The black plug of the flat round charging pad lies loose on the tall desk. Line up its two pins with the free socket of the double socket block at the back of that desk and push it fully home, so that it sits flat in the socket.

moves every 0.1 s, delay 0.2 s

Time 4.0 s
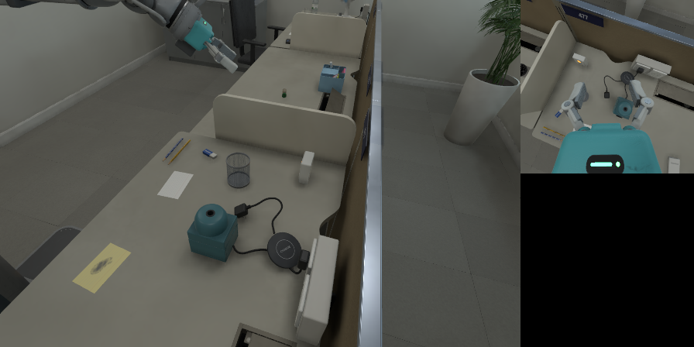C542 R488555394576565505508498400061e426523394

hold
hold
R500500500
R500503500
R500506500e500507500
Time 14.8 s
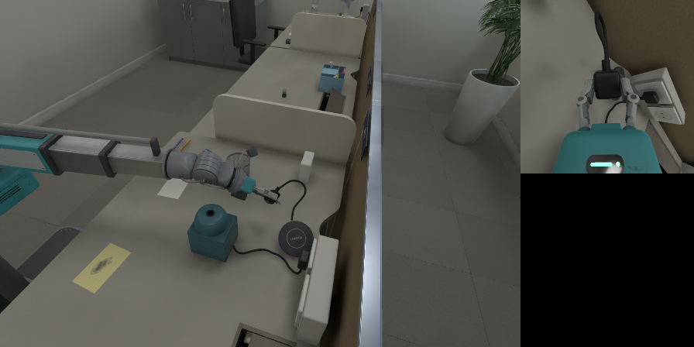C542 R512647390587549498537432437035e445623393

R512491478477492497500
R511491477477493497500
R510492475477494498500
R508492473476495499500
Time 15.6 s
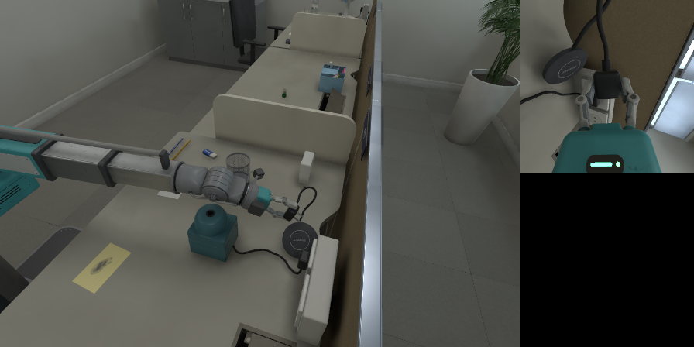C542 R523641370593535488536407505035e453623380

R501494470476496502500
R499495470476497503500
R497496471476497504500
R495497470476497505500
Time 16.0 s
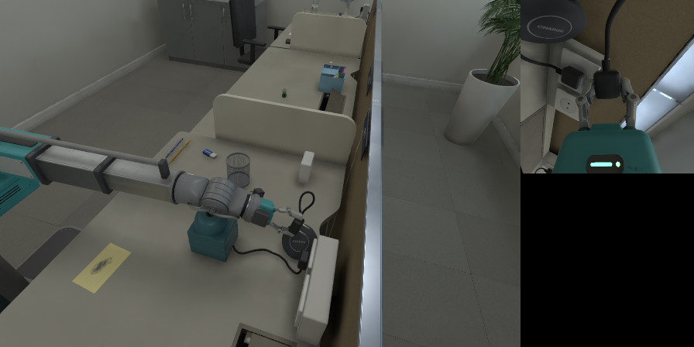C542 R524638357594530482535415540035e455623371

R493498470476497506500
R492499471476497506500
R491499473477496507500
R489501474477496508500
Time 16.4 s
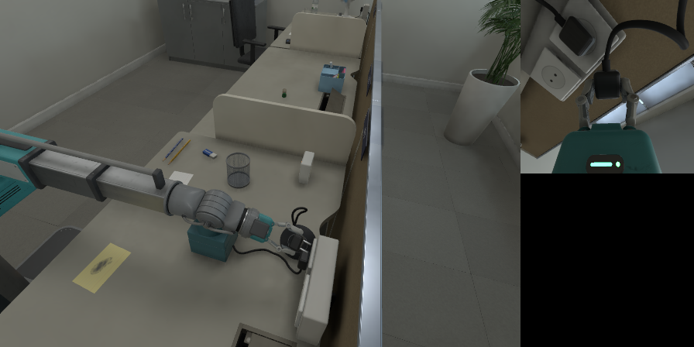C542 R523637344593528476536437569035e454623362

R487502475477496509500
R486503478478496510500
R486505483481496510500
R486505487484496509500
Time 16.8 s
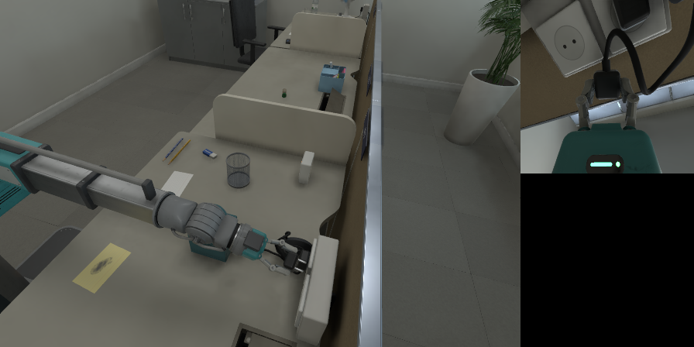C542 R518637332592529472536469588035e450623353

R490504492489496507500
R493504495492497506500
R496502497
hold
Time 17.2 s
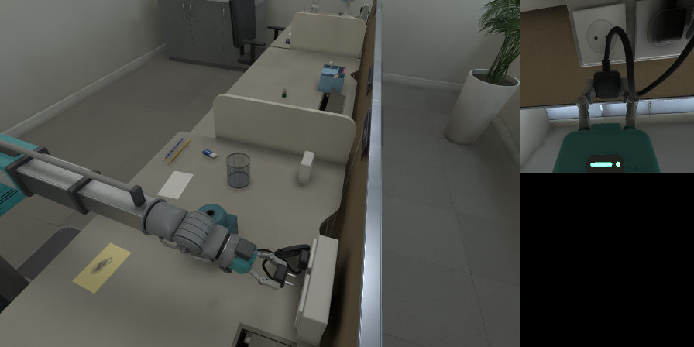C542 R512640326589534471532497595035e445623348

hold
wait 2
R500500500
R500505500e500504500
R500512500e500512500
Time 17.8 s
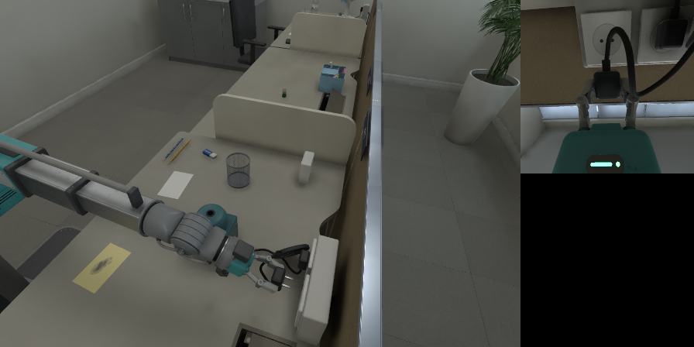C542 R512640325589534470532500595035e445623348

R501518500e500518500
R501518500e500518500
R500513500e500513501
R500505501
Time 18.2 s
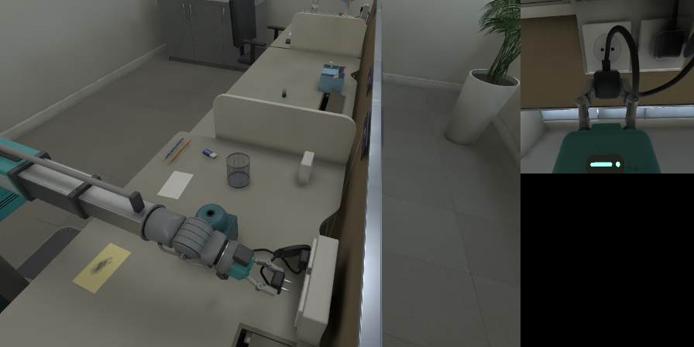C542 R512645325589535470532500595035e445628348

hold
hold
hold
hold
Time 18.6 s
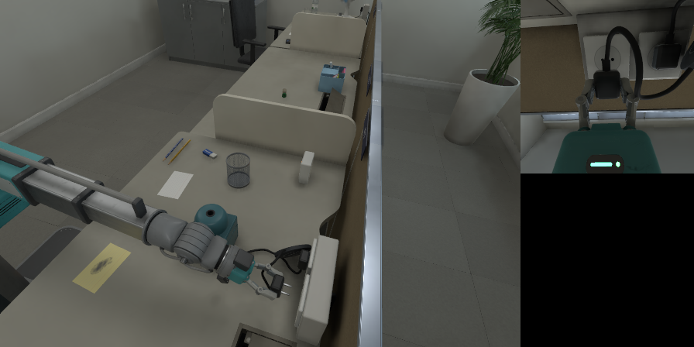C542 R512648325589534470532500595035e445631348

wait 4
R500502500
R500508500e500508500
R500516500e500516500
R500519500e500519500
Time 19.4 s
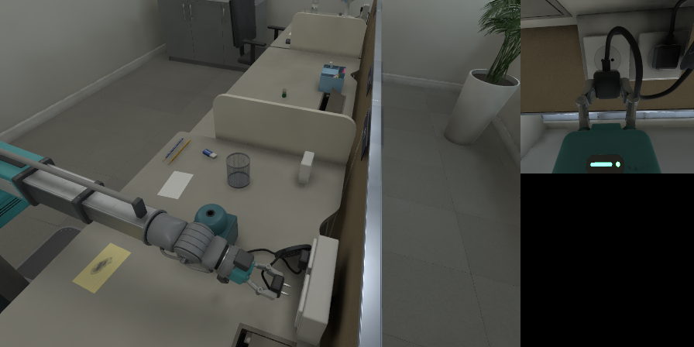C542 R512650325589534470532500595035e445633348

R500516500e500516500
hold
hold
R500499500
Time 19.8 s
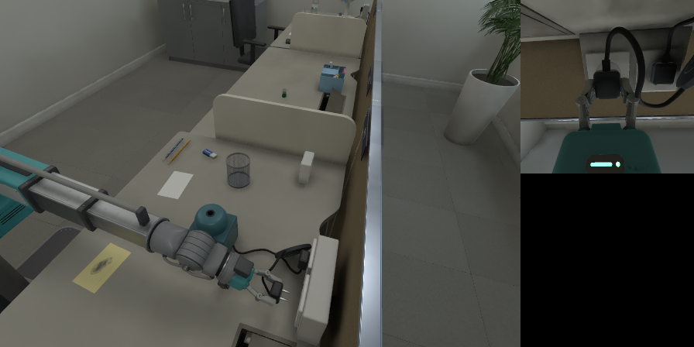C542 R512656325589534470532500595035e445639348

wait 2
R501500500
R504500499
R506500499
R506500499
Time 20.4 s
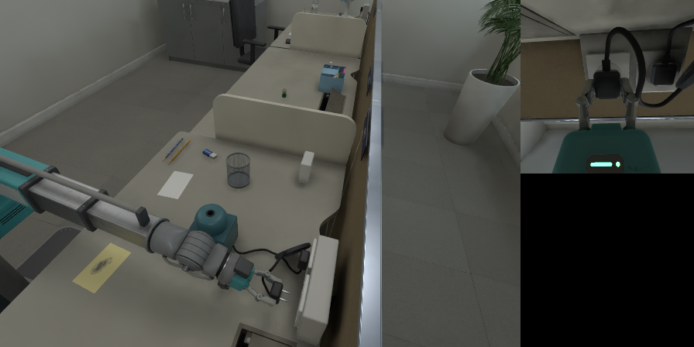C542 R512656325589535470532500595035e445639348

R505500499499500500500
R505500498
R505500498
R505500498
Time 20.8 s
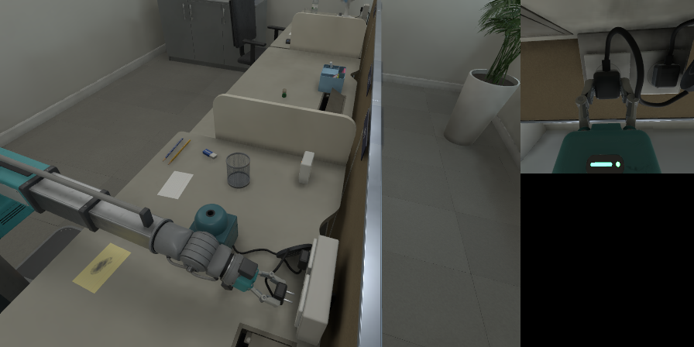C542 R514656325589535470532500595035e448639348

R505499499
R505500499
R505500498
R505500498
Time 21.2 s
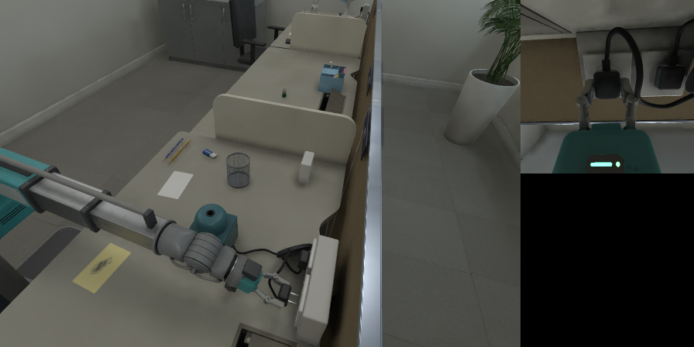C542 R516656324589534470532500595035e450639347

R505500498
R505500497
R505499497
R506499497
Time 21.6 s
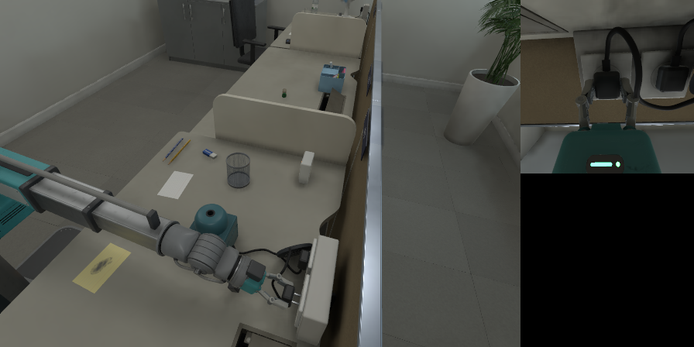C542 R519656323589535471531500595035e452639346

R507499496
R508499496
R507499496
R508499496
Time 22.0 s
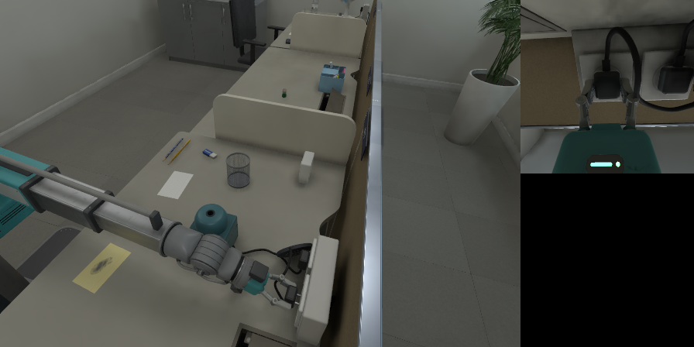C542 R520656323589535471531500595035e453639345

R509499496
R511499495
R513500494
R514500494
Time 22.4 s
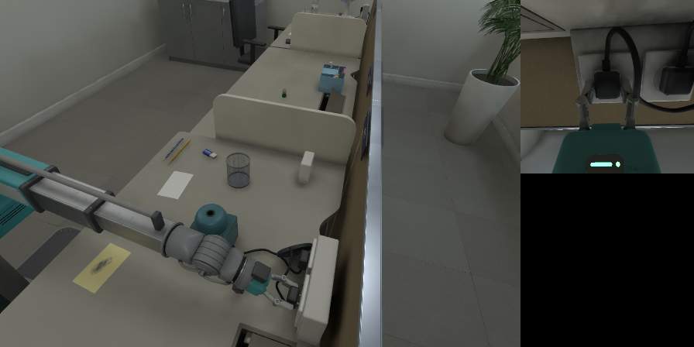C542 R521656323589535471531500595035e455639345

R513500494
hold
hold
hold
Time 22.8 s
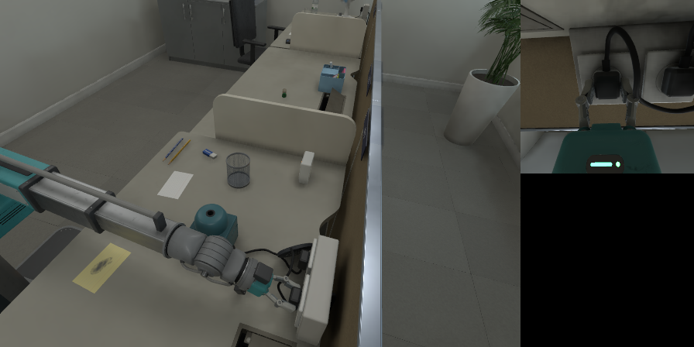C542 R522656322589535471531500595035e456639345

R507500497
R503500499
R501500499
R499500500
hold
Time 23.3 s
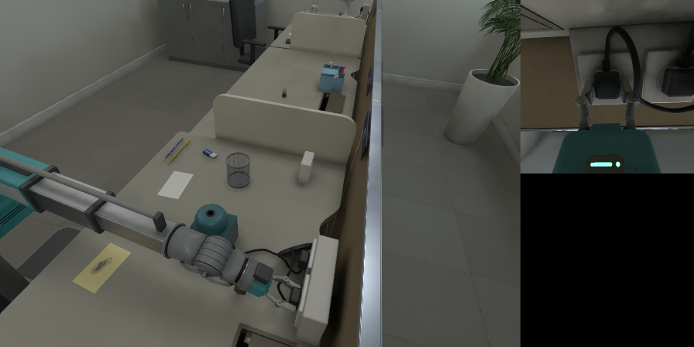C542 R522656322589535471531500595035e456639345

R498499500
hold
hold
R500500500500500500500
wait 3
R500500500500500500517
hold
hold
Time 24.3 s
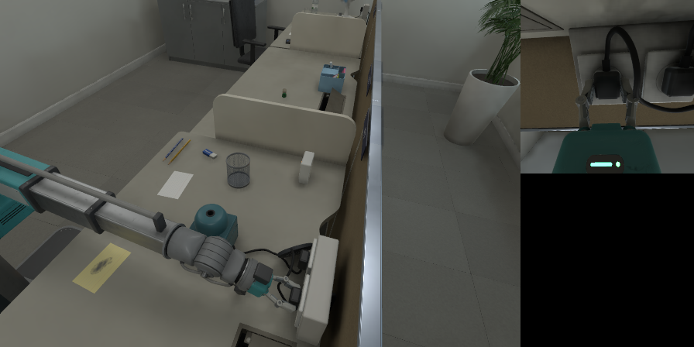C542 R522656322589535471531500595035e455639344

hold
hold
hold
R498499501500500500518
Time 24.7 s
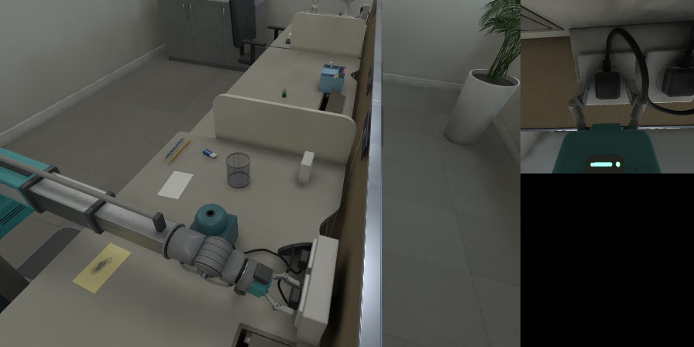C542 R522656322589535471531500595052e455639344

R491499503499501500500
R483499507
R473499511
R466500513
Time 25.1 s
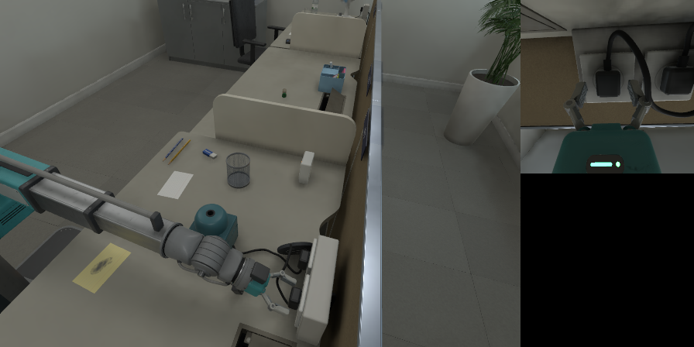C542 R519656323589534470531501595061e454639345

R462499515
R465500513
R472500510
R482500507
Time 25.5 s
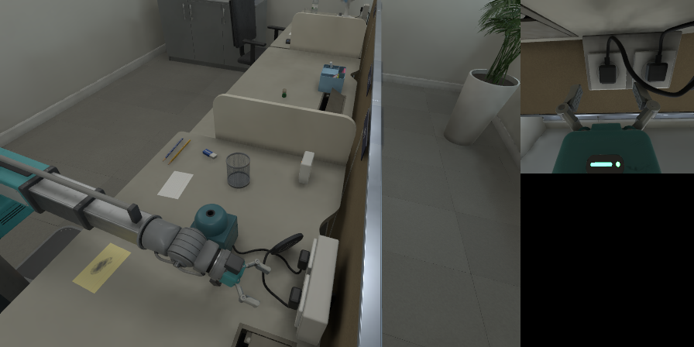C542 R505656328589534470532501595070e440639350

R492500503
hold
hold
hold
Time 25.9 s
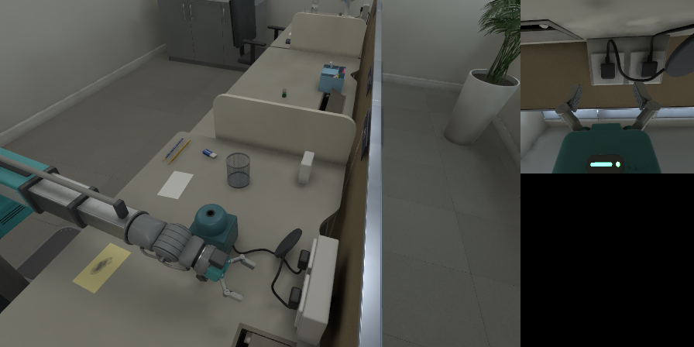C542 R498656330589534470532501595070e431639353

hold
hold
hold
R500498500
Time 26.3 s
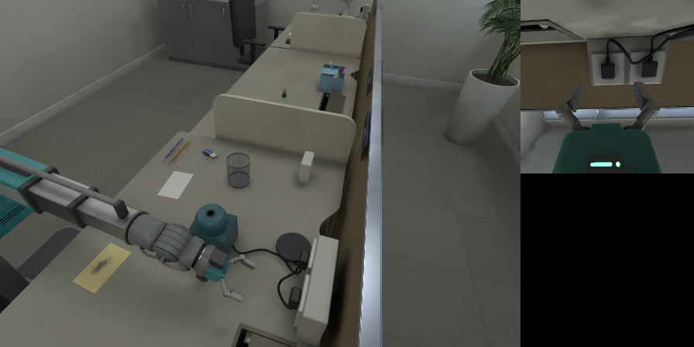C542 R498656330589534470532501595070e431639353

R500492500e500493500
R500484500e500485500
R500477500e500480500
R500475500e499478500
R500477500e500478500
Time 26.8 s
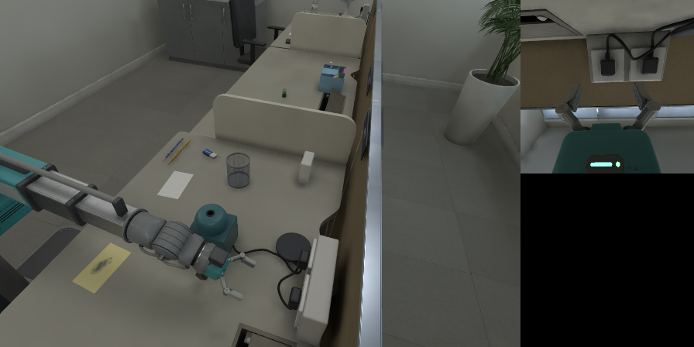C542 R498652330589534470532501595070e431636353

R500482500e500482500
hold
hold
hold
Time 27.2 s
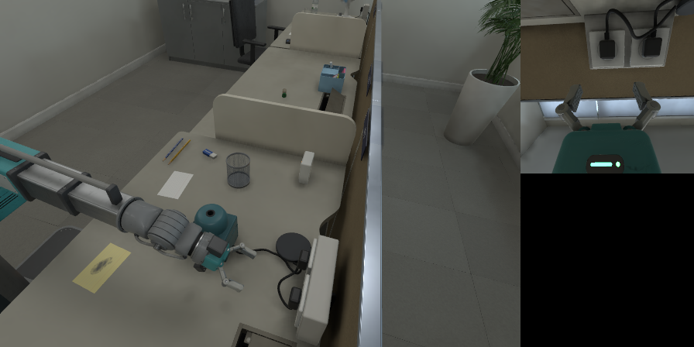C542 R498643330589534470532501595070e431626353

hold
hold
R505500502495498502460
R510500505490496504460
